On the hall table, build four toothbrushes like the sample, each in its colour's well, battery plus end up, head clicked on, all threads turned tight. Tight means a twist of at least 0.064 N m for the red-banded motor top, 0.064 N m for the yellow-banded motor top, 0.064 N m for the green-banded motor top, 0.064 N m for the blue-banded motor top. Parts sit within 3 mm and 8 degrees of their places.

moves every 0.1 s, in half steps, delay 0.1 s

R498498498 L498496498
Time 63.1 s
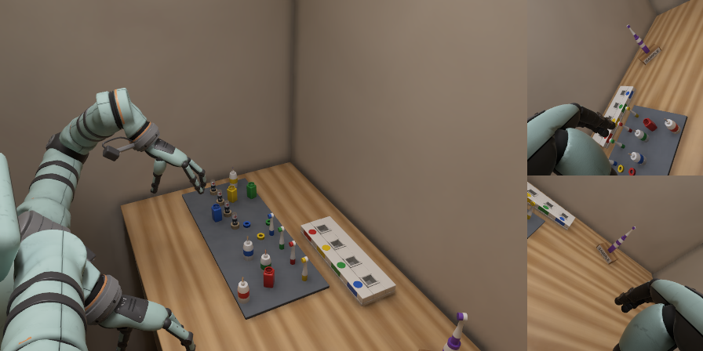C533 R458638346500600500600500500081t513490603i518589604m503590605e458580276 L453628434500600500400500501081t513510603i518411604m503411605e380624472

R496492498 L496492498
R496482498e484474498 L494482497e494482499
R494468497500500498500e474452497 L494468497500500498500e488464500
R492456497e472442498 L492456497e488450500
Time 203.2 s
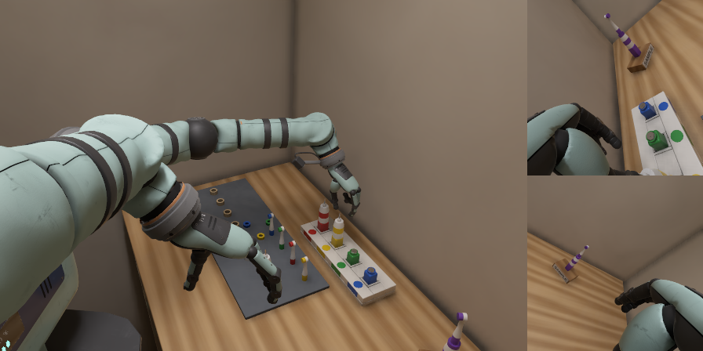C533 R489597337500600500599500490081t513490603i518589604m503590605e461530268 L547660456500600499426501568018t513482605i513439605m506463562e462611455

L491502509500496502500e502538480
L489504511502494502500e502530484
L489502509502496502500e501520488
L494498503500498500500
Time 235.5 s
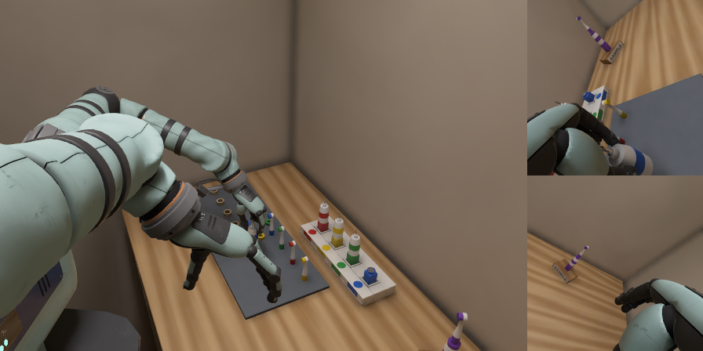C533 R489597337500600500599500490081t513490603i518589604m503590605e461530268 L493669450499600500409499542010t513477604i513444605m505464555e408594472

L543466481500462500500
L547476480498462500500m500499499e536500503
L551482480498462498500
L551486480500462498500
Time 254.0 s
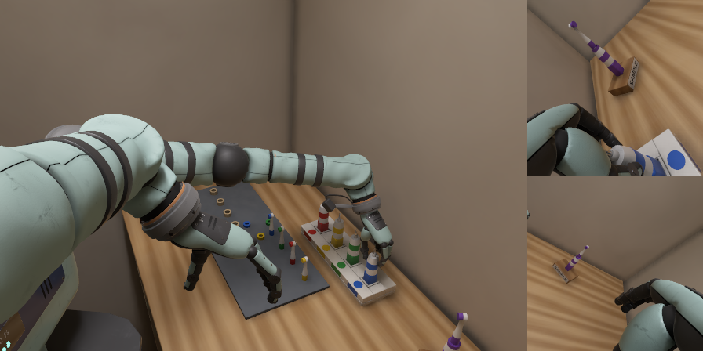C533 R489597338500600500599500490081t513490603i518589604m503590605e461530268 L561673427499600500441499581010t519477604i513445605m506464558e479614437

hold
Lt495485496i503515495m500500501
Lt495484495i504515494
Lt495483495i504516494
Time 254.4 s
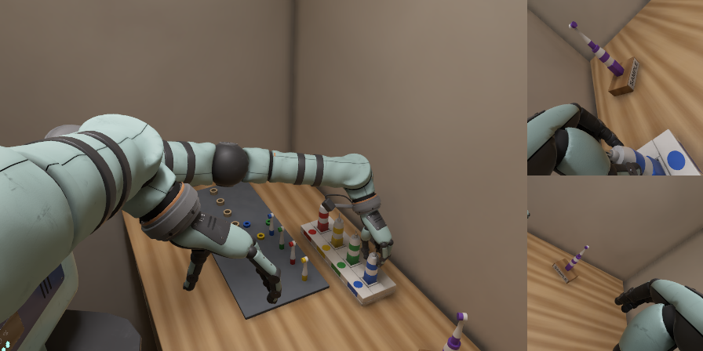C533 R489597338500600500599500490081t513490603i518589604m503590605e461530268 L560673427499600500441499581010t518477605i515445605m506464559e479614437

Lt494482495
Li501516495
Lt495481495i500515495
Li499515495
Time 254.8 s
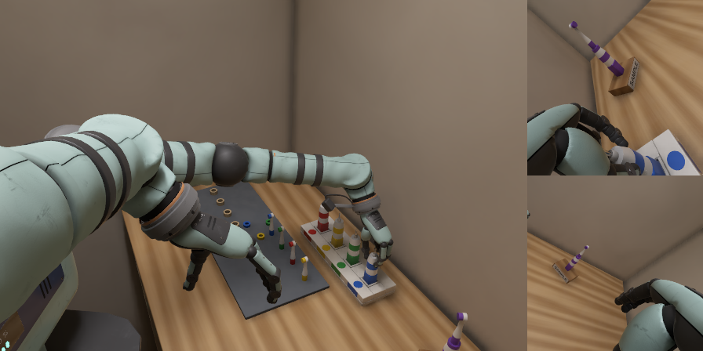C533 R489597337500600500599500490081t513490603i518589604m503590605e461530268 L560673427499600500441499581008t516477605i521448605m506463560e479614437

Lt496487497i500510497
Lt491494499i502503499
Lt487501499i505496500
Lt487502499i503494501
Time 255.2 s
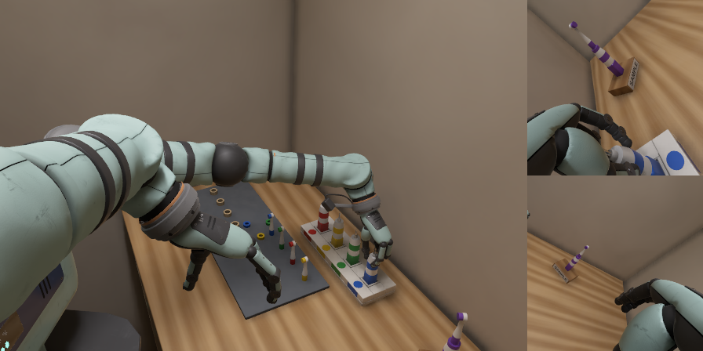C533 R489597338500600500599500490081t513490603i518589604m503590605e461530268 L560673427499600500441499581009t513477606i526449604m506463560e479614436

Lt495503499i498492501
Lt507504499i491493500
Lt513503500i486496500
Lt499500500i501500500
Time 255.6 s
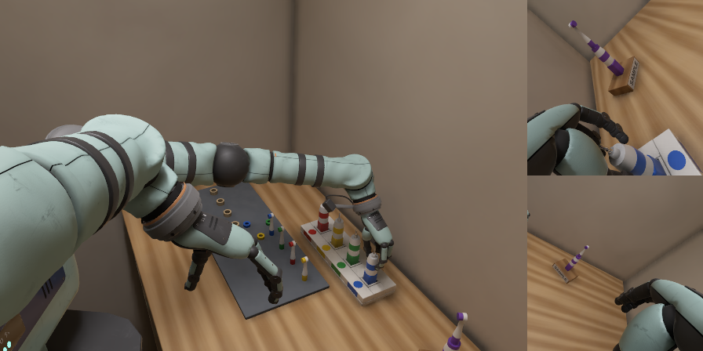C533 R489597338500600500599500490081t513490603i518589604m503590605e461530268 L561673427499600500441499581016t512481604i519440605m506464560e479614437

Lt497500500i500500501m500500501
Lt499501500i496500500m500500503
Li493499500
L498492498
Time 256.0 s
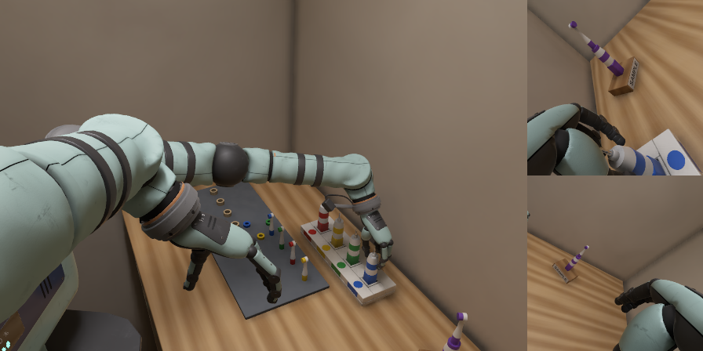C533 R489597338500600500599500490081t513490603i518589604m503590605e461530268 L561673427499600500441499581017t511482605i515440606m506464562e479614437

L496480498t501500500i497500500
L496464498
L496452500i499500500
L496448500
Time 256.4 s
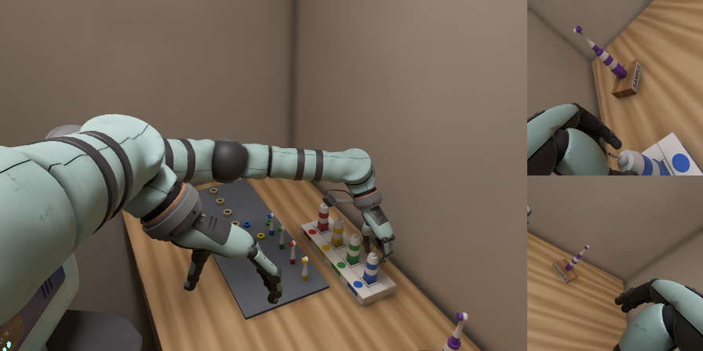C533 R489597338500600500599500490081t513490603i518589604m503590605e461530268 L561667427499600501441499581018t512482605i512440606m506464563e478612439

L496456498
L497468496
L498482498
hold
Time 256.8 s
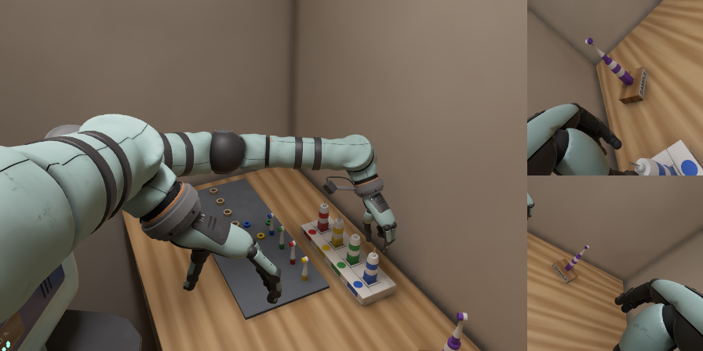C533 R489597338500600500599500490081t513490603i518589604m503590605e461530268 L560661427499600501441499581018t512482605i513440606m506464563e477610442

hold
L496496498
L497494496500502498500
L499490490
L504486484500504496500e510510483
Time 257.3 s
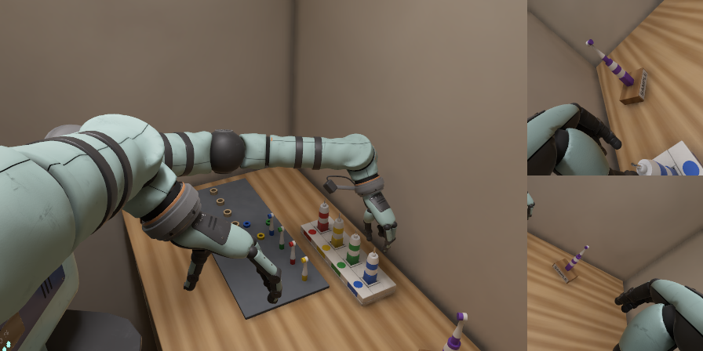C533 R489597338500600500599500490081t513490603i518589604m503590605e461530268 L561660426500600500442500581018t512482605i513440606m506464563e477609442

L508482483500506496500e512522471
L506484487500504496500e512528469
L503490492e508532469
L498496504502498500500e508532467
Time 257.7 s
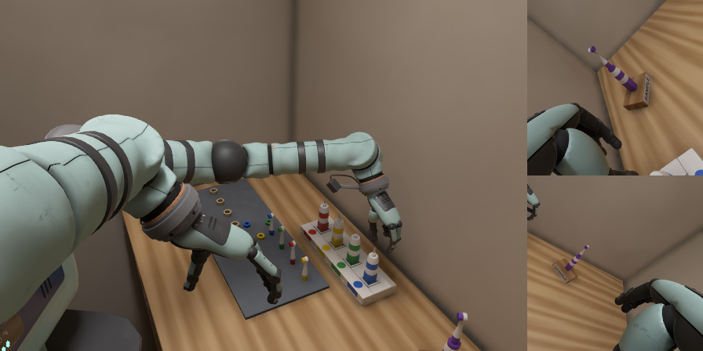C533 R489597337500600500599500490081t513490603i518589604m503590605e461530268 L563658423503600500444501583018t512482605i513440606m506464563e479615436

L489506511502496502500e503532472
L486510512500494504500e501524476
L487510510500494504500e504516482
L489506505e503508490
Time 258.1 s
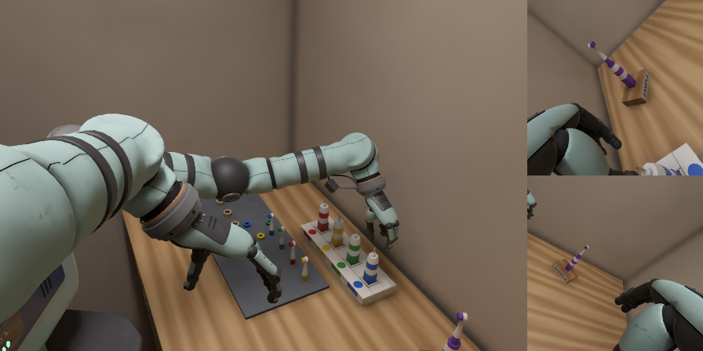C533 R489597338500600500599500490081t513490603i518589604m503590605e461530268 L561660426500600500441500581018t512482605i513440606m506464563e479621431

Le505502495
hold
L498496498
hold
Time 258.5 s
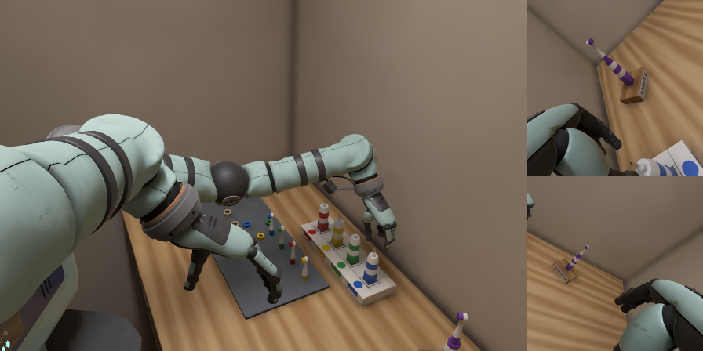C533 R489597337500600500599500490081t513490603i518589604m503590605e461530268 L561661427500600500441500581018t512482605i513440606m506464563e479622431

L494490499t500501500i500499500
L486480502500496500500
L470476512500490502500
L442484527500482500500
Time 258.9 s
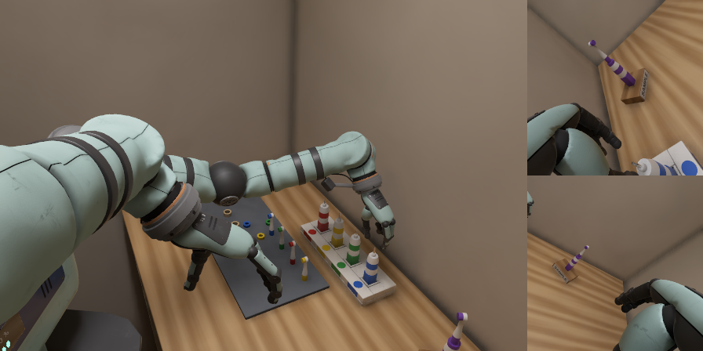C533 R489597337500600500599500490081t513490603i518589604m503590605e461530268 L558658428499600501438499579019t512483605i513439606m506464563e475624433

L420492540500476500500
L408498545500472500500
L405500547500470500500
L405502547498470500500
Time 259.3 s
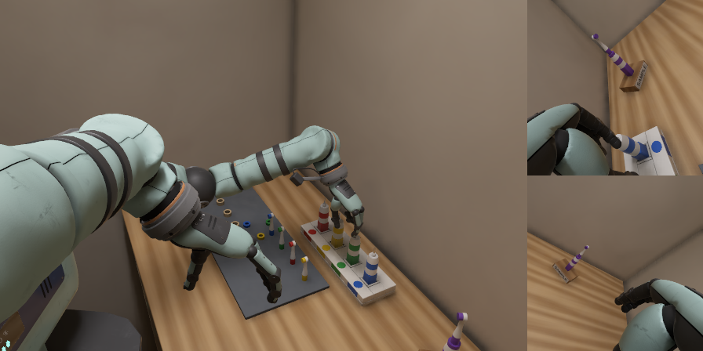C533 R489597338500600500599500490081t513490603i518589604m503590605e461530268 L539658438500600501423499564019t512483605i513439606m506464563e454635446

L406504545498472502500e401526534
L405506547500472502500e400522526
L405510547500470502500e399520518
L405514547500470500500
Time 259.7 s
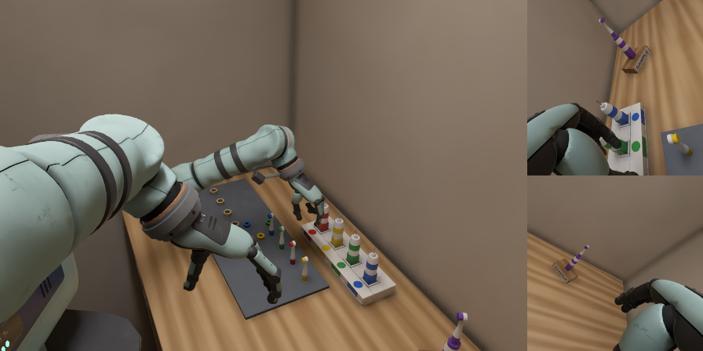C533 R489597337500600500599500490081t513490603i518589604m503590605e461530268 L519660448500600500411500546019t512483605i513439606m506464563e431640452

L407520547500470500500
L410528545500470502500
L412536543500470502500e412524475
L418546540500470500500e422530460
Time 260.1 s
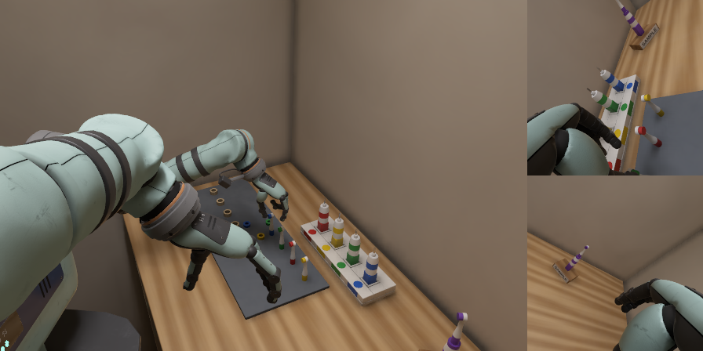C533 R489597338500600500599500490081t513490603i518589604m503590605e461530268 L499667458500600500403500524019t512483605i513439606m506464563e410644450

L429556533500470500500e433528453
L447564524502474502500e454530452
L466564514502480502500
L483552506500484500500
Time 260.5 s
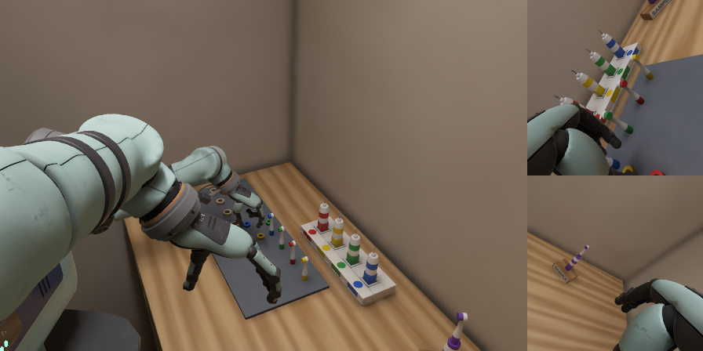C533 R489597337500600500599500490081t513490603i518589604m503590605e461530268 L488681464500600500400500505019t512483605i513439606m506464563e399651439

L494532501500490500500
L498512500
hold
L498496498
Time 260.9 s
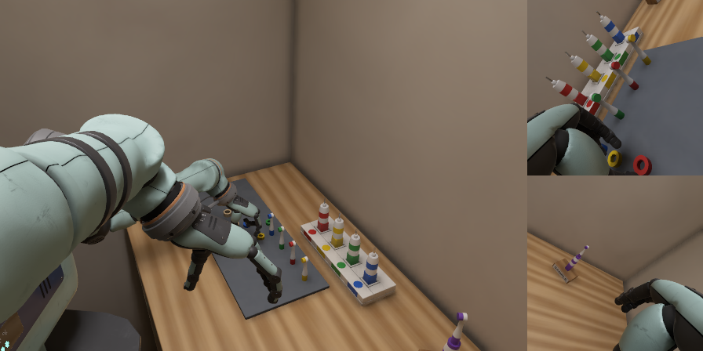C533 R489597338500600500599500490081t513490603i518589604m503590605e461530268 L487685464500600500400500500019t512483605i513439606m506464563e399653437

hold
L498500498
L500510498
L500520496
L500526496
L498526498t500495500i500506500
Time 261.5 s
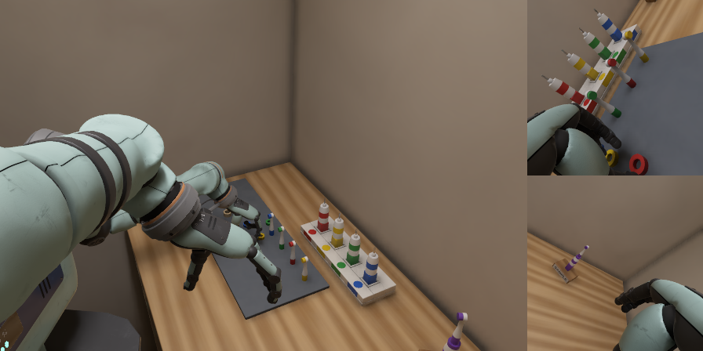C533 R489597338500600500599500490081t513490603i518589604m503590605e461530268 L487689464499600500400499501019t512483605i513439606m506464563e399654435

L498518500i500507500
L498508500t500495500i500507500
Lt500495500i500507500
Li501507500
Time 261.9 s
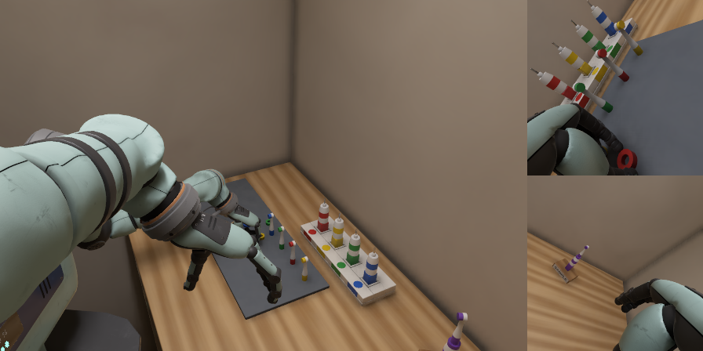C533 R489597338500600500599500490081t513490603i518589604m503590605e461530268 L487693464500600500400500501011t512478605i512445606m506464563e400654434

Lt500496500i501508499
Lt501497499i501506498
Lt501492498i501509497m500500498
Lt501488496i502512496m500500497
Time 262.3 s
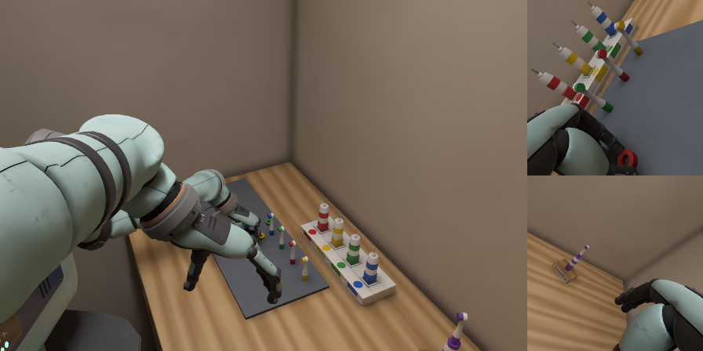C533 R489597337500600500599500490081t513490603i518589604m503590605e461530268 L487693464500600500400500501008t512477605i513449606m506464563e400654434

Li502511496
Lt501487496i502512496m500500497
Lt501488497m500500497
hold
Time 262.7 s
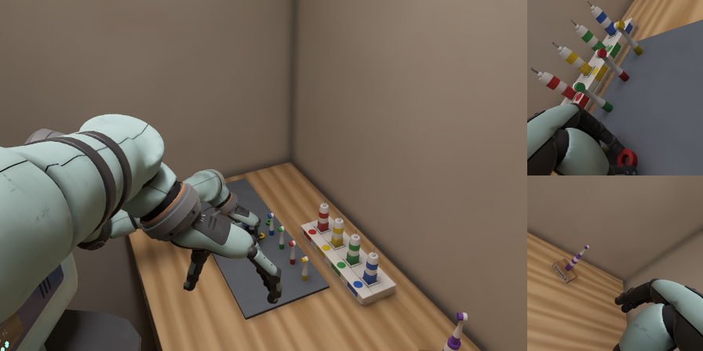C533 R489597338500600500599500490081t513490603i518589604m503590605e461530268 L487693464500600500400500501007t513476604i513449606m506463559e400654434

Lm500500497
hold
hold
L500498498m500500498
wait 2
L498478500502498500500m500499498e500500498
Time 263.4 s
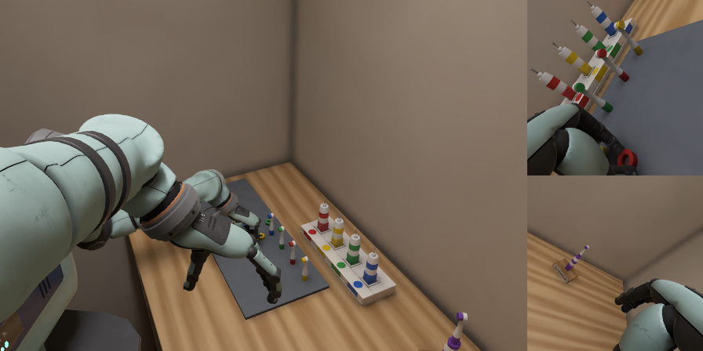C533 R489597337500600500599500490081t513490603i518589604m503590605e461530268 L488693464500600500400500501007t513476604i513449606m506463554e400655434

L500456500
L508432499500494498500
L518416500498490498500
L535412506500490500500
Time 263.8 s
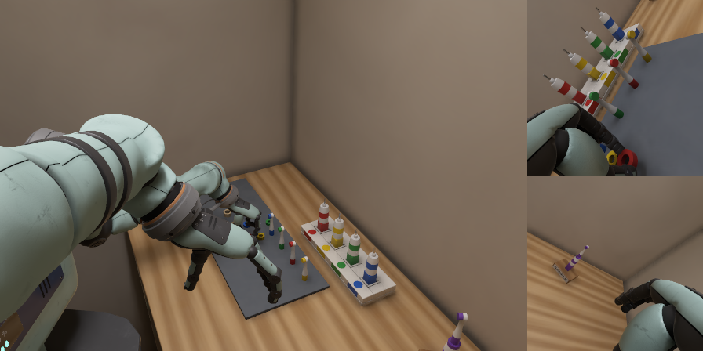C533 R489597338500600500599500490081t513490603i518589604m503590605e461530268 L489682464500600500400500497008t513476604i513449606m506462553e401652438

L551418510500490500500e557478543
L567428512500490500500e574480538
L579440514500490500500e585478533
L587454515500488498500e590478523
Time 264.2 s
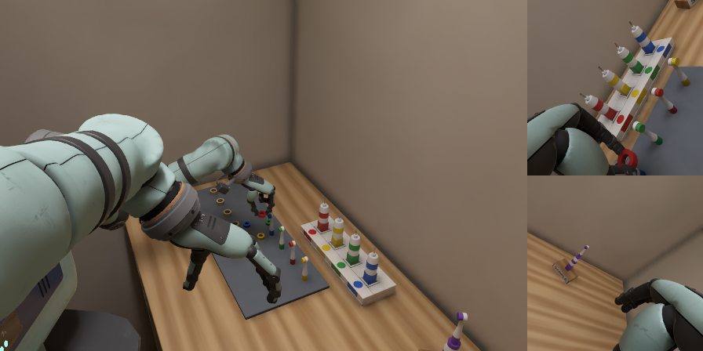C533 R489597338500600500599500490081t513490603i518589604m503590605e461530268 L502666467499600500401499489008t513476604i513449606m506462553e416647447

L591466517500488498500e593478514
L593476518500490498500e596476506
L593482518502490498500e595474500
L587488517502490498500e588474493
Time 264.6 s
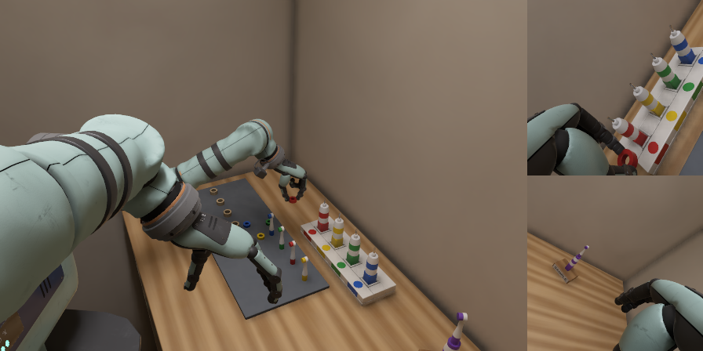C533 R489597338500600500599500490081t513490603i518589604m503590605e461530268 L522660472499600500402499481008t513476604i513449606m506462553e437641449

L575494513502492498500
L553500509502494498500
L532504506500496498500
L514504502
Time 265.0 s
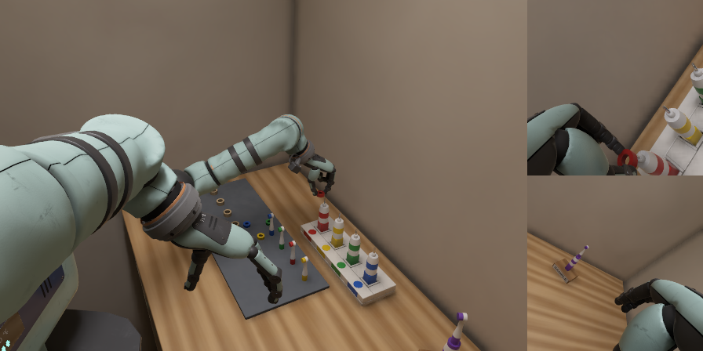C533 R489597337500600500599500490081t513490603i518589604m503590605e461530268 L537660475499600500403499475008t513476604i513449606m506462553e449637448

hold
hold
hold
L498502498502500500500
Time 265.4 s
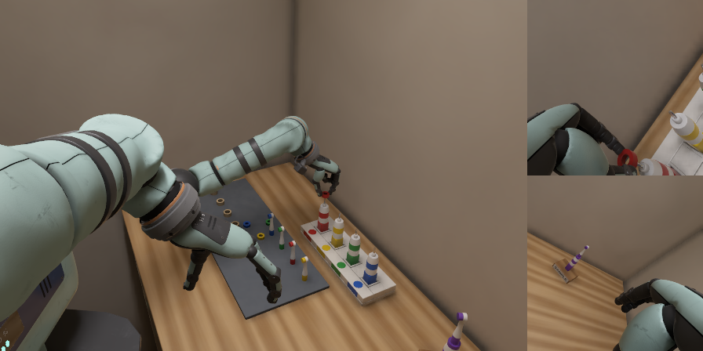C533 R489597338500600500599500490081t513490603i518589604m503590605e461530268 L539660475500600500403500475008t513476604i513449606m506462553e449637447

L500508496504500500500
L500516496
L498522498
L496518500
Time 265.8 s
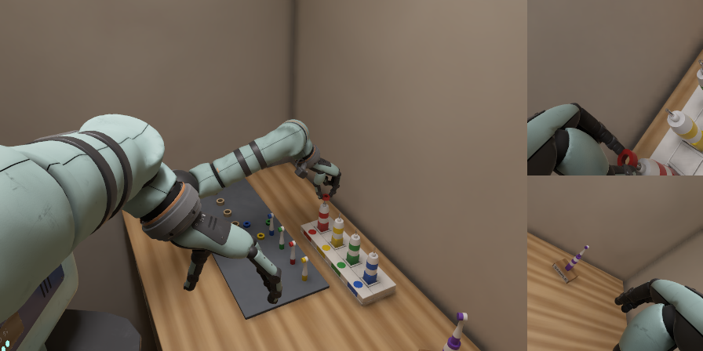C533 R489597337500600500599500490081t513490603i518589604m503590605e461530268 L539664475500600501403500475008t513476604i513449606m506462553e449638446

L496514500
L498510498
L498508498
hold
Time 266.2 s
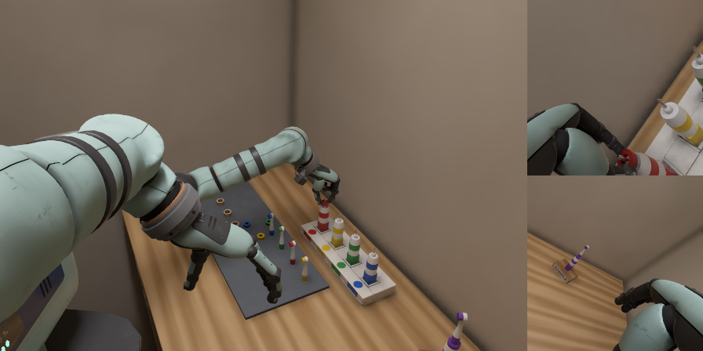C533 R489597338500600500599500490081t513490603i518589604m503590605e461530268 L539667475500600501403500475008t513476604i513449606m506462553e449639446

L498498498
hold
hold
L498494498t501491498i501509498
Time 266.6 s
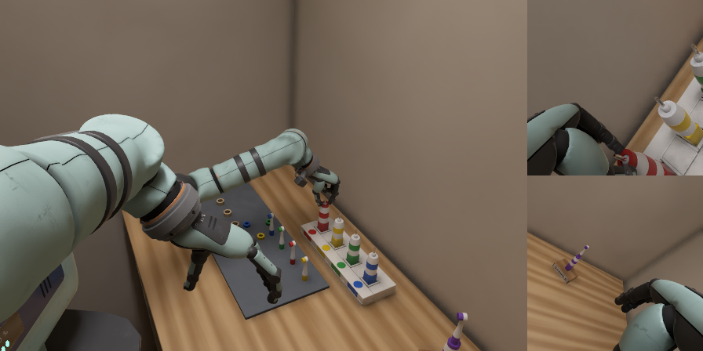C533 R489597337500600500599500490081t513490603i518589604m503590605e461530268 L539668475500600501403500475008t513476604i513449606m506462553e449639446

Lt500497499i500503499
Lt500501500i500500499
Lt500502500i500499500
Lt500502500i500498500
